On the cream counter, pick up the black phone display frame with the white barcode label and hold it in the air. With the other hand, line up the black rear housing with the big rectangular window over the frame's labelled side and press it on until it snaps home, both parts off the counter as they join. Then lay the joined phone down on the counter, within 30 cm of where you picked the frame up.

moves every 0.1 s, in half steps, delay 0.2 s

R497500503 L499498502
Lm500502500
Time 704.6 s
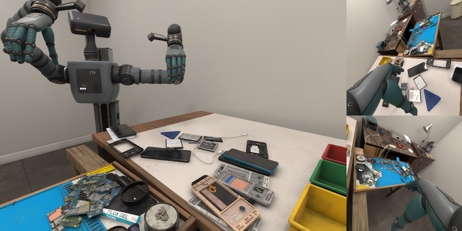C514 R407490380500600500503500400096t515488623i521606624m504606625r487607622l472604602e348469429 L499503428500600500497500600096t515512623i521394624m504394625r487393622l472396602e505504496

Li498500500m500519499r500511501l500502501
Li496500500m500544485r500542494l502524507
Li495500500m502554462r502563467l506554496
Lm502539457r503549448l507560468
Li498500500m502516471l505536455
Ll501509466
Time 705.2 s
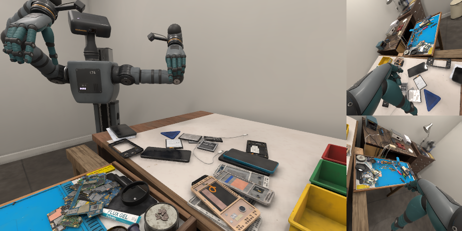C514 R407490380500600500503500400096t515488623i521606624m504606625r487607622l472604602e348469429 L499503428500600500497500600075t515512623i516395624m505449598r489452601l476440605e505504496

Lm500501494l500499485
Lm500500495r500499495
Ll500500497
Ri501500500r500489501l500498501
Ri502500500m501500500r500458494l502476507
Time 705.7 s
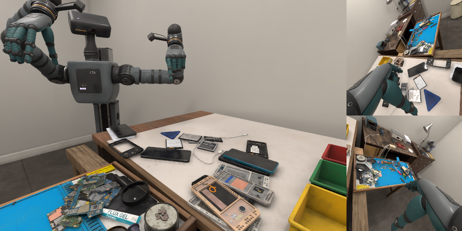C514 R407490380500600500503500400096t515488623i521606624m504606625r487607622l472604602e348469429 L499503428500600500497500600072t515512623i515394624m506457574r490460567l479461560e505504496

Rm502500500r502437467l506446496
Rm502500500r503451448l507440468
Ri501500500l505464455
Rl501491466
Rl500501485
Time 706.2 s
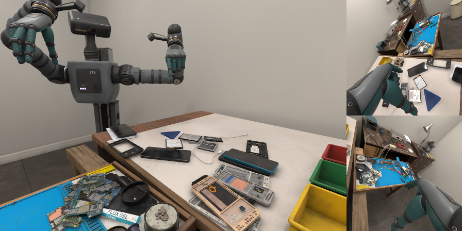C514 R407490380500600500503500400096t515488623i523605624m506606625r490539574l479538576e348469429 L499503428500600500497500600072t515512623i515394624m506457574r490460566l478461559e505504496

Ri500498501r500501495l500501494
R499500502503502497500t500505501i500493501m500495500 Lt500494502i500505502
R497504505508506492500 Lt500489502i500511502
R498508509513510487500t500504501m500495500 Lt500489501i500511501
R496512509518512481500t500504501m500499500 Lt500490499i500512496
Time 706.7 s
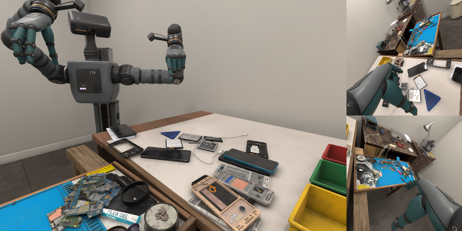C514 R407491381503600503501503400094t515492624i524599626m506602625r490540566l479539560e348469429 L499503428500600500497500600063t515507625i515401626m506457574r490460566l478461559e505504496

R496514509521514476500t500509502i500498501m500497501r500500499l500500499 Lt500492495i500510491
R497514511523516476500t500502500i501500500m500498500r499500500l501500500e488510495 Lt500490490i500511485
R497516511523516478500t500502500i500498500m500498500r500500499e487506497 Lt500490485i500504492
R497514511523516478500t500507501i500495501m500496500r500501498l500500498 Lt500497494i500503494
R497516511523516476500t500498500i500501500m500500499r500500501l500500501 Lt500498497
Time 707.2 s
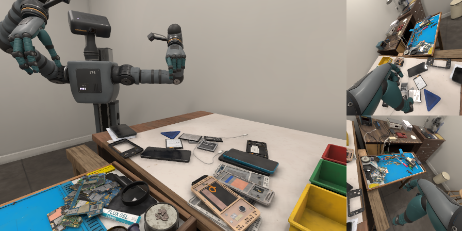C514 R407494383522596520491522403086t515498625i524597626m506599626r490540566l479539559e345472427 L499503428500600500497500600038t516490617i515419613m506457574r490460566l478461559e505504496

R497516511523516476500t500496499m500501500r500500501l500500501 Lt500497500i501505497m500500499r500500499
R497516511523516476500 L496500501t500498496i500500499m500500501r499500500
R499516513523514478500 Lt500498499i500501500m500500499r500500499
R497516513523514478500 Lt500501498i500498501m500500501r500500501
R497516513523516476500 L499498502i500499500
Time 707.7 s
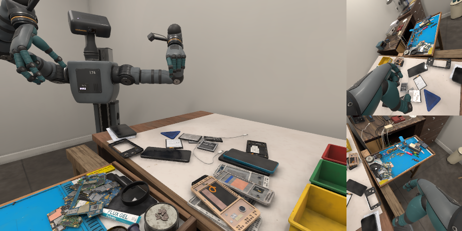C514 R408498386547581535484546413088t515496625i524598626m506599626r490540566l479539560e339477425 L499504428500600500497500600031t516486610i516422609m506457574r490460566l478461559e505504496

R497518513523516476500
R497518513523514478500
R497518513523514478500
R499518513523516478500
R499518513523516478500
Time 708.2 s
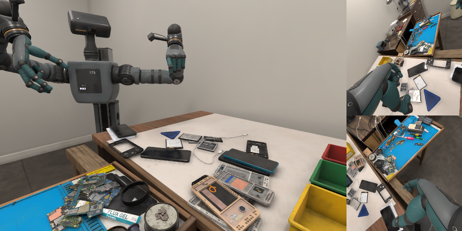C514 R409503390570557543485570430088t515495624i524598626m506599626r490540566l479539560e330489423 L499503428500600500497500600033t516486609i516421610m506457575r490460566l478461559e505504496

R497518513521516476500
R497518515521516476500e478550501
R497518515523514476500
R499518515523514478500
R499518515523516478500
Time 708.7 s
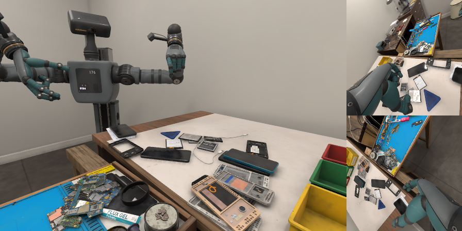C514 R410506393585533541492584447088t515495624i524598626m506599626r490540566l479539560e324499424 L499503428500600500497500600033t516486609i516421610m506457575r490460566l478461559e505503496

R499518515523516476500
R500518516523514476500
R500518516523514478500
R499518515523516478500
R500518516523516476500
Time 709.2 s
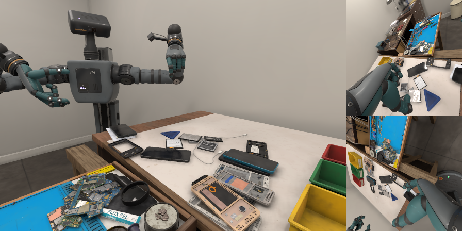C514 R411510396595505532506594468088t515495624i524598626m506599626r490540566l479539560e316511428 L499503428500600500497500600033t516486609i516421610m506457575r490460566l478461559e505503496

R500518516523514476500
R502518516523514478500
R502518516521516478500
R500518516521516478500
R502518518523516476500
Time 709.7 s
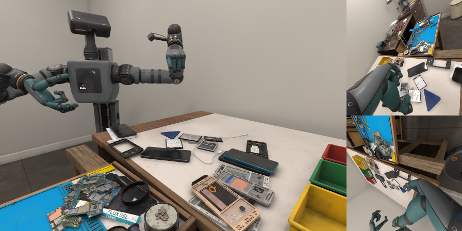C514 R412515399596478515524596488088t515495624i524598626m506599626r490540566l479539560e310523434 L499503428500600500497500600033t516486609i516421610m506457575r490460566l478461559e505503496

R502516516520514479500
R501512512515510486500
R499506506508504492500
hold
hold
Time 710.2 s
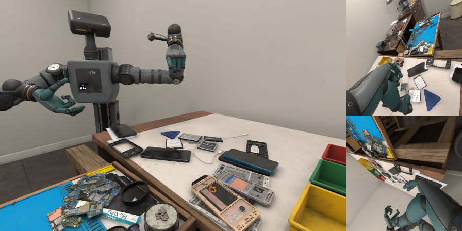C514 R412518402592460497540592501088t515495624i524598626m506599626r490540566l479539560e307533442 L499503428500600500497500600033t516486609i516421610m506457575r490460566l478461559e505503496

R499498502500500500500
hold
L497498505
R497500503 L495496505
hold
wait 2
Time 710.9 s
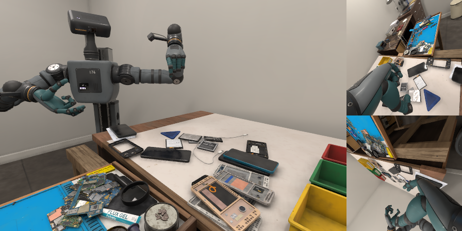C514 R412518402591460497540591501088t515495624i524598626m506599626r490540566l479539560e307533442 L499503428500600500497500600033t516486609i516421610m506457575r490460566l478461559e505503496

L499500502
L499502502
L500504502500498500500
L500506500500496502500
L502508500503494503500
L504512501503492503500
L504516501503490503500e499510494
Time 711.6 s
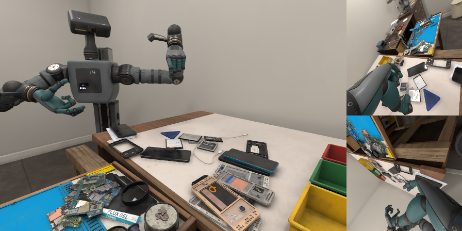C514 R412518402591460497540591501088t515495624i524598626m506599626r490540566l479539560e307533442 L499504428499600501495499600033t516486609i516421610m506457575r490460566l478461559e505504496

L504518499503488505500e499512496
L503518497503488505500e499510496
L504524499506488507500e499510496
L504528499506486507500e499512496
L505528495506486507500e499514496
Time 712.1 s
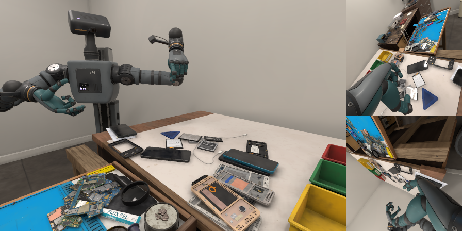C514 R412518402591460498540591501088t515495624i524598626m506599626r490540566l479539560e307533442 L501510428494600504485495599033t516486609i516421610m506457575r490460566l478461559e505507496

L502532493506486509500e499514494
L501534494506484509500e498516492
L498536492506484509500e498516492
L496538491508484508500e498518492
L493542489508484506500e497520488
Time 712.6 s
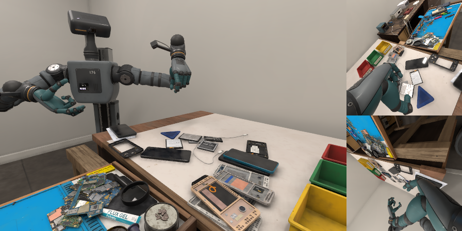C514 R412518402591460497540591501088t515495624i524598626m506599626r490540566l479539560e307533442 L502518426485599509473488596033t516486609i516421610m506457575r490460566l478461559e504511495

L490542486508484506500e497520486
L488542482508484508500e496520484
L483542481508486506500e496520483
L479542480507486504500e495520481
L476540477505488505500e494518477
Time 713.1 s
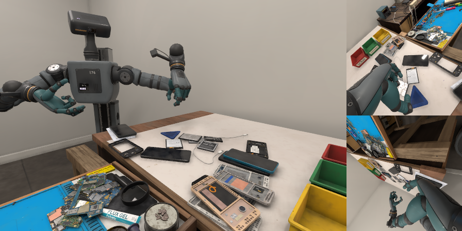C514 R412518402591460497540591501088t515495624i524598626m506599626r490540566l479539560e307533442 L499531421475596514459476588033t516486609i516421610m506457575r490460566l478461559e503517491

L472538476505488505500e494516475
L469538475507488502500e493516471
L467536473506490501500e492514467
L464532472506492499500e492512467
L462530472503494497500
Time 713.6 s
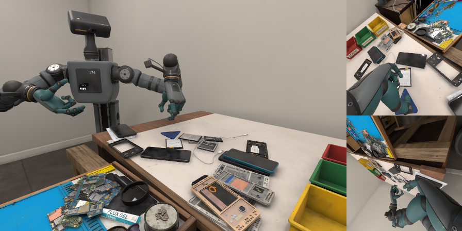C514 R412518402591460497540591501088t515495624i524598626m506599626r490540566l479539560e307533442 L492542414470594518450469581033t516486609i516421610m506457575r490460566l478461559e501522483

L460526473503494497500
L460524473503494495500e491504461
L460520473501496494500e491500463
L460516473500496492500e491498463
L463512474500496490500e489496462
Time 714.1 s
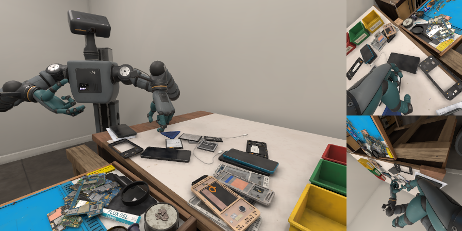C514 R412518402591460497540591501088t515495624i524598626m506599626r490540566l479539560e307533442 L482550406472594520444467576033t516486609i516421610m506457575r490460566l478461559e499524474

L465510476499496488500e489494464
L468508477497498488500e490490465
L470506477495498489500e490490467
L472502478495498487500e490488469
L477500481494498485500e488486468
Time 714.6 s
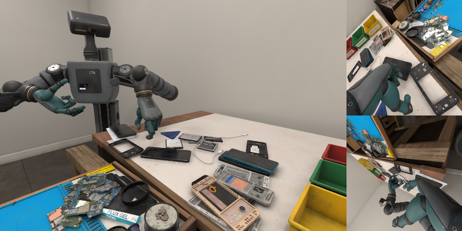C514 R412518402591460497540591501088t515495624i524598626m506599626r490540566l479539560e307533442 L473553398480596519439473575033t516486609i516421610m506457575r490460566l478461559e497522466

L479498482495498487500e489484470
L482498484495498487500e489484472
L486496485493498487500e490484476
L487494487493498487500e490484478
L491494488493500487500e491482480
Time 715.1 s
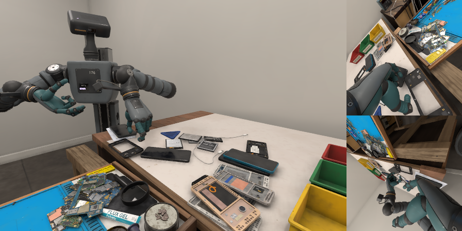C514 R412518402591460497540591501088t515495624i524598626m506599626r490540566l479539560e307533442 L468554392494599513435486574033t516486609i516421610m506457575r490460566l478461559e494517457

L493494489493500487500e494484485
L494494491493498489500e492486483
L494494491494498491500e492488485
L496492493494500493500e496490491
L499494496496500493500e496490491
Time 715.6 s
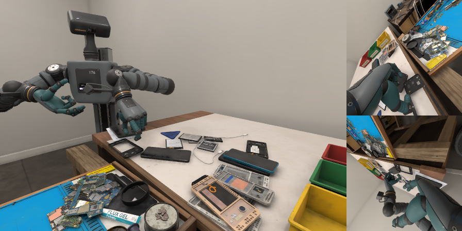C514 R412518402591460497540591501088t515495624i524598626m506599626r490540566l479539560e307533442 L466553388505600507433499574033t516486609i516421610m506457575r490460566l478461559e492512452

L499496496497500495500e493492489
L497496497497500497500e496494493
L498496500
L499498502500500498500
hold
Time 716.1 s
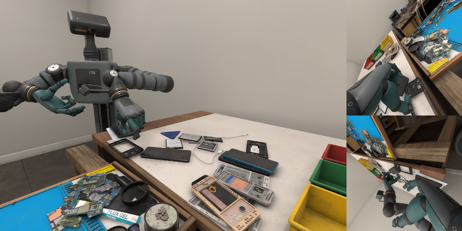C514 R412518402591460497540591501088t515495624i524598626m506599626r490540566l479539560e307533442 L466551386510599503433504574033t516486609i516421610m506457575r490460566l478461559e492510451

hold
L499508502
L500518502
L500530500498498500500
L500538500
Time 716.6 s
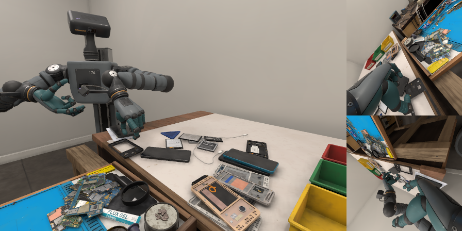C514 R412518402591460498540591501088t515495624i524598626m506599626r490540566l479539560e307533442 L466552386511599503433505574033t516486609i516421610m506457575r490460566l478461559e492510451

L500538500
L500532500
L500526502
L499522502
L499516502
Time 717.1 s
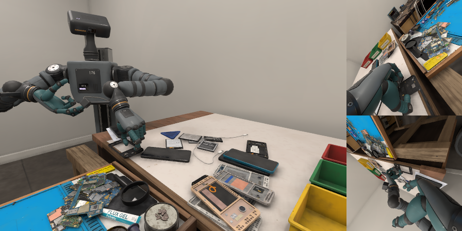C514 R412518402591460497540591501088t515495624i524598626m506599626r490540566l479539560e307533442 L467562385511599503432505573033t516486609i516421610m506457575r490460566l478461559e492515452

L499510502
hold
L500500502
hold
hold
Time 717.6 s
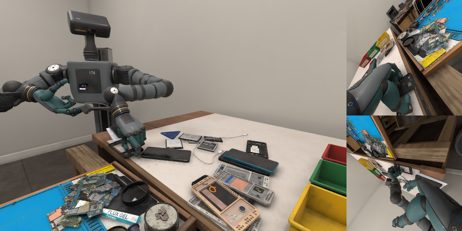C514 R412518402591460497540591501088t515495624i524598626m506599626r490540566l479539560e307533442 L467566386511599503432505573033t516486609i516421610m506457575r490460566l478461559e491516452

hold
hold
L499502502
hold
L499502502
hold
hold
L498498500
L499496502
L499496502
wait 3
Lt501494497i501505498
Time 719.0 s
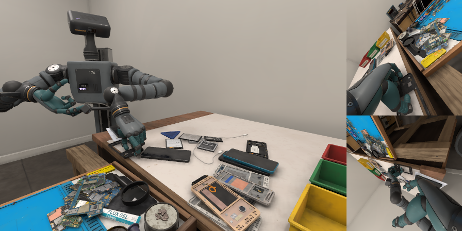C514 R412518402591460498540591501088t515495624i524598626m506599626r490540566l479539560e307533442 L467566386511599503432505573033t515486609i516421610m506457575r490460566l478461559e491516452

Lt501488497i501511498
Lt501489498i501511499
Lt500498499i500502499m500500499
Lt500496498i501504497m500500498r500500498l501499499
Lm500500497r500500497l501499498
Lt500494498i501506498m500500497r500500497l501500497
Lm500500497r500500497l500500498
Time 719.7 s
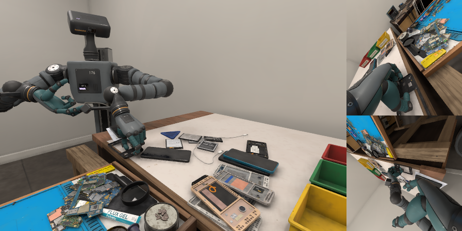C514 R412518402591460497540591501088t515495624i524598626m506599626r490540566l479539560e307533442 L467566386511599503432505573027t516482607i516425608m506456574r490460566l479461559e491516452

Li501508498m500500497r500500497l500500498
Lt500493499m500500497l500499498
Lt500493498i501509497m500500497r500499498l500499498
hold
Lt500491498i502510497m500500497r500499498l500499498
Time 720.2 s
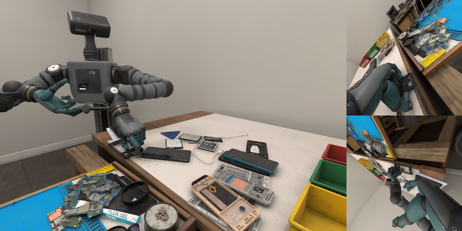C514 R412518402591460497540591501088t515495624i524598626m506599626r490540566l479539560e307533442 L467566386511599503432505573026t516482607i516424608m506456568r490460561l479460555e491516452

L500494502
L500488502t500490498i502512497m500499498r500499497l500499498
L498478500
L496470501t500489497i501511497m500499498l500500499
L497456503r499499499
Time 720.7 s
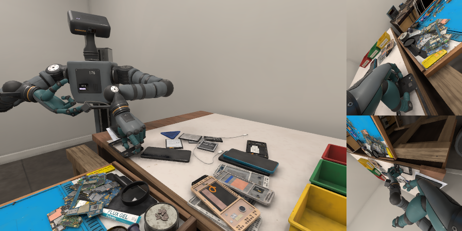C514 R412518402591460497540591501088t515495624i524598626m506599626r490540566l479539560e307533442 L467563385511599503432505573027t516482607i517425608m506456564r490458557l478458552e492515452

L499444502e503476497
L495430503498504507500e506466501
L491422504495508514500e510468508
L485428508493512520500e515480519
L482440509490514527500
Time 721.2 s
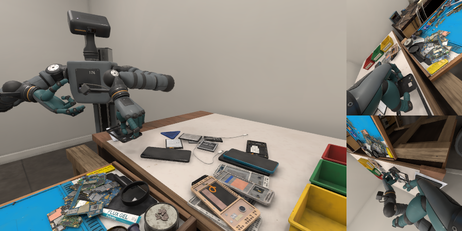C514 R412518402591460497541591501088t515495624i524598626m506599626r490540566l479539560e307533442 L466547386506600500434504575027t516482607i516425608m506455563r489457557l478459552e493508453

L479450507489516530500
L479456507489518531500
L479460507489518531500
L479462507489516531500
L477464508489516531500
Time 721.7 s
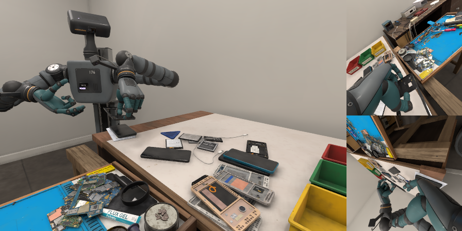C514 R412518402591460497540591501088t515495624i524598626m506599626r490540566l479539560e307533442 L460534387480598492446496584027t516482607i516425608m506455563r489457557l478459552e498505460

L477466508489516530500
L479468507489518530500
L479468507489518531500
L479468505489516531500
L477470506489516531500
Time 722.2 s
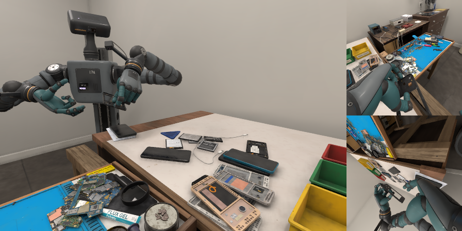C514 R412518402591460498540591501088t515495624i524598626m506599626r490540566l479539560e307533442 L453524388451586488462491592027t516482607i516425608m506455563r489457557l478459552e502504470

L477470506489518531500
R500498502 L477470508489518530500
R513494501 L477468506489516530500
R529486501 L477468506489516531500
R545478499 L477470506489516531500
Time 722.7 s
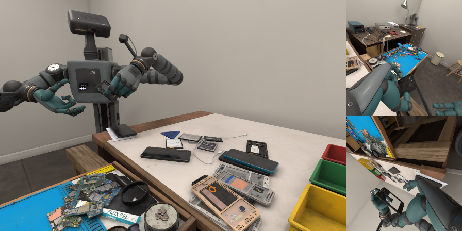C514 R413518402591460498540591501088t515495624i524598626m506599626r490540566l479539560e307533442 L446515389426567490481493598027t516482607i516425608m506455563r489457557l478459552e504504476

R556474501 L477472506489516530500
R549476500 L481478505492514525500
R535482502 L486482503494510518500
R515490503 L490490502
L495496503
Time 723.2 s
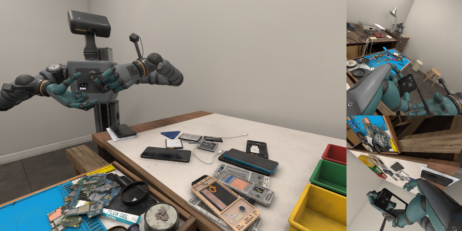C514 R426512402591460498540591501088t515495624i524598626m506599626r490540566l479539560e316530434 L440507390410544497496499600027t516482607i516425608m506455563r489457557l478459552e504505478

hold
L499500502500500500500
L499500502
hold
hold
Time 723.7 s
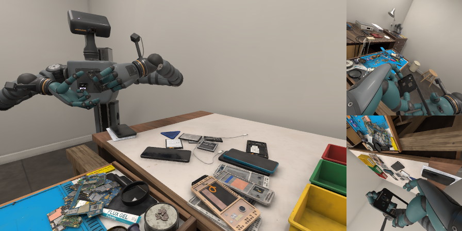C514 R427511402591460497540591501088t515495624i524598626m506599626r490540566l479539560e317529433 L439506390409542497497500600027t516482607i516425608m506455563r489457557l478459552e504506477

hold
R497498503
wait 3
R511496503501500494500
R525490502501500487500
R537486501500500484500
R541484500500502482500
R537484501501500485500
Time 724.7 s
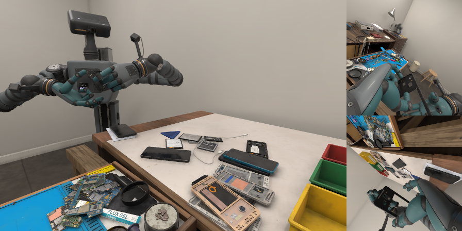C514 R432509402588452497548588502088t515495624i524598626m506599626r490540566l479539560e322532432 L440506390409542497497500600027t516482607i516425608m506455563r489457557l478459552e504505477

R527486502500500492500
R517488502
R509492502
R502496501
hold
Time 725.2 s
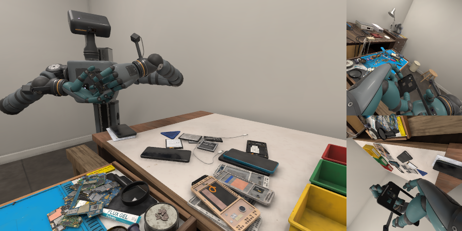C514 R439506402584446497554584501088t515495624i524598626m506599626r490540566l479539560e329533431 L440506390409542497497500600027t516482607i516425608m506455563r489457557l478459552e504505477

hold
Rt500506500i500496500m500495500
Rt500511500i500490500m500489500
Rt500512500i500490500m500489500
Rt500511500i500490500m500488500
Rt500502500i499501500m500499500
Rt500510500i499498500m500497499r500500498l500500498
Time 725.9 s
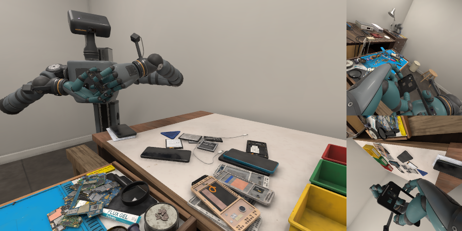C514 R439506402584446497554584501071t515504624i524590626m506590626r490540566l479539560e329533430 L439506390409542497497500600027t516482607i516425608m506455563r489457557l478459552e504505477

Rt500517500i499495500m500494499r500500497
Rt501518500i500492500m500492499r500500497l501500497
Rt501518499i500491500m500490499r500500497
Rr500500497l501501497
Rr500500497
Rr500500497l500500498
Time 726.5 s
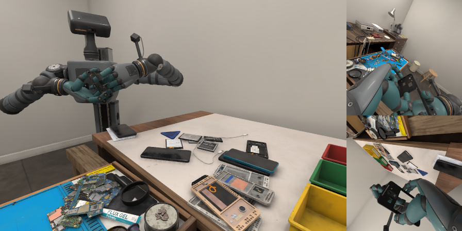C514 R439506401584446497554584501069t515506625i524590625m506590625r490540562l479539556e329533430 L439506390409542497497500600027t516482607i516425608m506455563r489457557l478459552e504505477

Rr500501497l500500498
Lt499494498i501506498
Lt501500500i500501500
Rr500501498l500501498 Lt500501500i500499500
Lt499502501i500498500
Lt499503501i499497500
Rr499501499l500501499 Lt499507507i499493506m500501505r500501504l501501503
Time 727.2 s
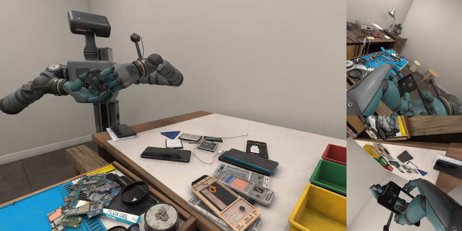C514 R439506401584446497554584501069t515506624i524590625m506590625r490541557l479541552e329533430 L439506390409542497497500600028t516483607i516424608m506455563r489457557l478459552e504505477

Li499493507m500502507l500501503
Li500496505m500501507l501503504
Lm500500506r501502504l501502503
Ll501501503
Lm500500503r500501503
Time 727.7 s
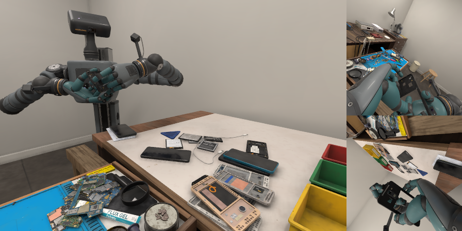C514 R439506401584446497554584501069t515506624i524590625m506590625r490542556l478542551e329533430 L440506390409542497497500600038t515490615i515416615m506457571r490459561l479461556e504505477

Lt500500499r500500502l500500502
Lr500500502
hold
Ll500499501
R495500503 L503496503r500499501
R489504505 L513492503
R490506502496498501500 L530488503
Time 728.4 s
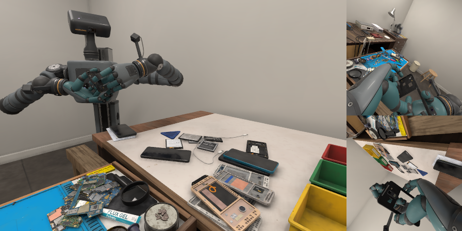C514 R439506402584446497554584501069t515506624i524590625m506590625r490542556l478542551e329533431 L440506390409542497497500600038t515490614i515417615m506457574r490460566l478461559e504505477

R498508500486492503500 L543488506501496498500
R504510499477488506500 L553494508504492493500
R505512497471484507500 L558502511507488488500
R505512497469484510500 L561508512509486486500
R505510497469484510500 L563512512510486483500
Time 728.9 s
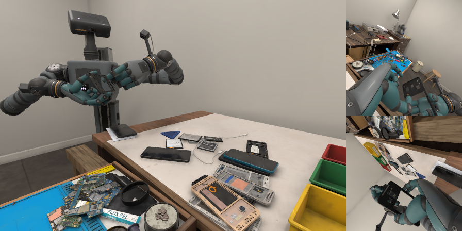C514 R439509401586450513551586493069t515506624i524590625m506590625r490542556l478542550e331534431 L453505392412547493491497600038t515490614i515417615m506457574r490460566l478461560e505502482

R508510498469482510500 L563514514512484483500
R507510496467484510500 L565516515512482481500
R507512496467484508500 L567518514512482481500
R508510498469484508500 L569518514512482481500
R508510498469484510500 L569518514514480480500
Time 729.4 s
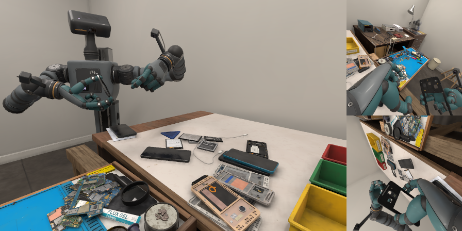C514 R441513401586464537546586476069t515506624i524590625m506590625r490542556l478542550e336531428 L470509394422561487476490596038t515490614i515417615m506457574r490460566l478461560e505499488

R506510499467484510500 L569518514514480480500
R506510499467484510500 L569520514513480478500
R508510498469484510500 L569520512513482478500
R508510500469484510500 L567520513514482480500
R508512500469484510500 L567522513514480480500
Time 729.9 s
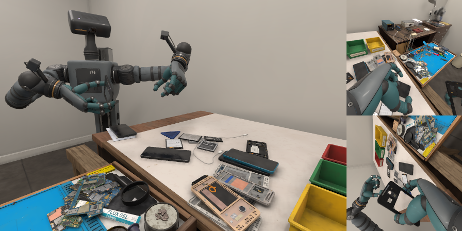C514 R444517401579489560544578456069t515506624i524590625m506590625r490542556l478542550e344524424 L493516398439577482454484587038t515490614i515417615m506457574r490460566l478461560e505497492

R508510500469482510500 L569520514511480479500
R508508500467482510500 L567520513511480479500
R508508500467484510500 L567522513514480480500
R509510502469484510500e521464495 L567522513514480480500
R509510502469484510500e519456493 L569524512513480478500
